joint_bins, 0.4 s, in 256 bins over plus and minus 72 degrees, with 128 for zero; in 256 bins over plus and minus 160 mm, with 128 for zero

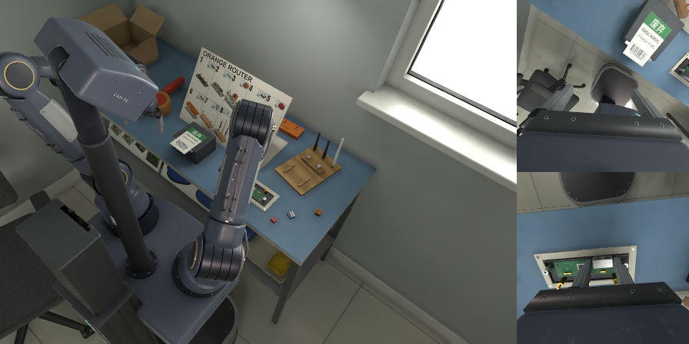R joints -36 52 -13 104 -13 35 41, 415 -10 27, 0 0 -100, 4 100 0, 41. L joints -8 -11 -14 126 -25 66 29, 279 300 213, 0 0 -100, 41 -91 0, 110. Torso joints 486. Base. Camera -245 -464 1119, 53 31 -79, 59 -80 8

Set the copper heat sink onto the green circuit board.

129 116 123 129 131 137 132 83 128 128 128 128 128 128 128 255 128 128 128 128
